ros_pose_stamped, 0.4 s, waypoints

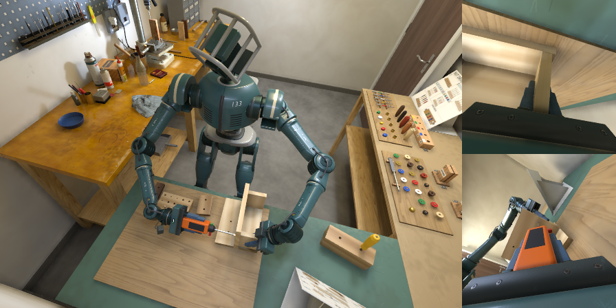R 542 31 107, 0 100 -1, 66 -1 -75, 42. L 541 231 78, 2 -62 -78, 100 3 1, 18. Base. Camera 910 203 978, -66 -13 -74, -24 97 5
right_pose: {position: {x: 0.5419, y: 0.0311, z: 0.1068}, orientation: {x: -0.664, y: -0.248, z: -0.249, w: 0.660}}
right_gripper: {position: 0.0418}
left_pose: {position: {x: 0.5409, y: 0.2314, z: 0.0776}, orientation: {x: 0.657, y: 0.678, z: -0.227, w: 0.238}}
left_gripper: {position: 0.0177}
base: {forward: 0.0000, left: 0.0000, turn_left: 0.000}

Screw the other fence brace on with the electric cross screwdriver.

right_pose: {position: {x: 0.5390, y: 0.0549, z: 0.1079}, orientation: {x: -0.668, y: -0.242, z: -0.239, w: 0.662}}
right_gripper: {position: 0.0318}
left_pose: {position: {x: 0.5373, y: 0.2176, z: 0.0625}, orientation: {x: 0.668, y: 0.668, z: -0.230, w: 0.233}}
left_gripper: {position: 0.0013}
